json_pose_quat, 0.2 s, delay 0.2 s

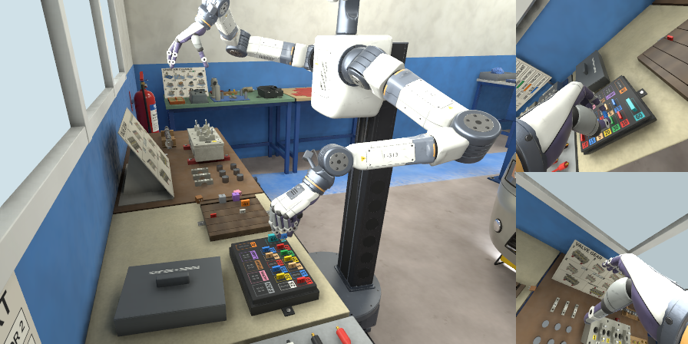R 595 -63 1261, 0 0 -100, 100 0 0, 96, tips 15 -12 123, 21 106 124, 4 106 125, -13 107 122, -28 104 102. L 390 483 899, 5 0 -100, -99 -10 -5, 6, tips 16 -32 124, 16 -61 125, 7 -45 63, -10 -42 56, -22 -41 51. Base. Camera 579 1133 1352, -17 -90 -39, -98 19 0
{"right": {"position": [0.595, -0.063, 1.261], "rotation": [0.000, -0.707, -0.707, -0.001], "gripper": 0.096, "thumb": [0.015, -0.012, 0.123], "index": [0.021, 0.106, 0.124], "middle": [0.004, 0.106, 0.125], "ring": [-0.013, 0.107, 0.122], "little": [-0.028, 0.104, 0.102]}, "left": {"position": [0.390, 0.483, 0.899], "rotation": [0.015, -0.743, 0.669, -0.020], "gripper": 0.006, "thumb": [0.016, -0.032, 0.124], "index": [0.016, -0.061, 0.125], "middle": [0.007, -0.045, 0.063], "ring": [-0.010, -0.042, 0.056], "little": [-0.022, -0.041, 0.051]}, "base": [0.000, 0.000, 0.000]}

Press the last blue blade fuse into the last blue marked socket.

{"left": {"position": [0.383, 0.554, 0.894], "rotation": [0.017, -0.744, 0.668, -0.018], "gripper": 0.000, "thumb": [0.016, -0.046, 0.119], "index": [0.018, -0.047, 0.120], "ring": [-0.010, -0.042, 0.057], "little": [-0.021, -0.041, 0.051]}}
